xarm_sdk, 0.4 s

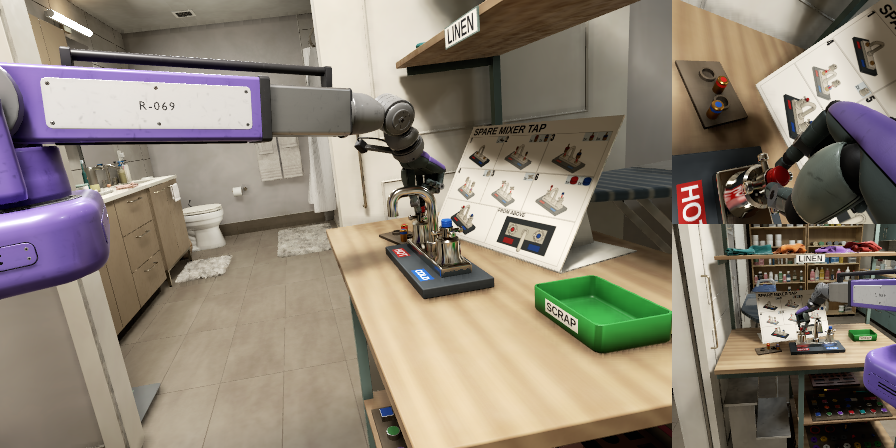R 744 19 119, 0 0 -100, 92 39 0, 0, tips 15 35 121, 16 62 122, 7 31 74, -8 28 67, -17 30 58. Base. Camera 180 -666 304, 45 87 -22, 87 -48 -13
arm.set_servo_cartesian([744.4, 18.7, 118.9, -179.9, 0.1, 113.1])
arm.set_gripper_position(0)
arm.move_thumb(14.7, 35.3, 121.3)
arm.move_index(15.8, 62.0, 122.2)
arm.move_middle(6.8, 31.2, 73.6)
arm.move_ring(-8.3, 28.1, 67.2)
arm.move_little(-16.8, 30.4, 57.8)
base.move(0.0, 0.0, 0.0)

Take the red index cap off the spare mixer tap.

arm.set_servo_cartesian([744.3, 18.7, 126.9, -179.9, 0.1, 113.0])
arm.move_thumb(21.0, 67.1, 103.4)
arm.move_index(21.9, 28.0, 107.2)
arm.move_middle(6.9, 31.9, 70.5)
arm.move_ring(-8.3, 28.2, 63.8)
arm.move_little(-16.6, 31.0, 57.6)
base.move(0.0, -0.1, 0.0)
